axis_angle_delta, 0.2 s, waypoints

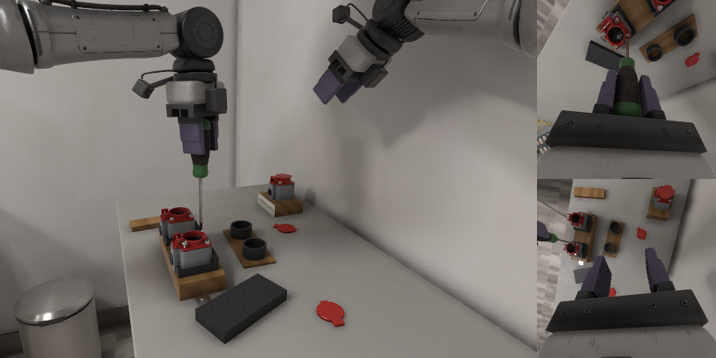R 293 -176 346, 29 60 -74, 91 -42 1, 50. L 140 16 252, -1 -7 -100, 100 -10 -1, 29. Base. Camera -353 -271 372, 91 30 -30, 33 -94 4

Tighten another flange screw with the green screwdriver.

right position: 0.0 0.0 0.0
left position: 0.2 -0.1 0.1; rotation: 0.00 -0.01 1.00 23.9; gripper: 0.0
base: 0.0 0.0 0.0
